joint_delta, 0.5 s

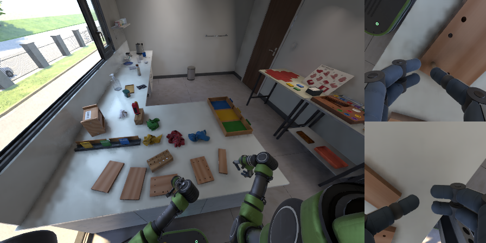R joints 40 3 104 37 -95 112, 434 -437 904, -3 -1 -100, -82 -58 3, 14, tips 0 -16 130, 12 15 130, -12 14 130. L joints -52 -4 104 -47 -95 -100, 380 -4 875, 11 7 -99, 81 57 13, 13, tips 0 16 145, 12 -15 146, -12 -14 146. Torso joints 699. Base. Head -6 43. Camera 114 -10 1710, 72 -7 -69, -10 -99 0

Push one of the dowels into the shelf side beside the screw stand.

R499502497499501501501t500500500i500501501m500499499 L501502462502524525501t500500500i500500500m500500500 B500500500
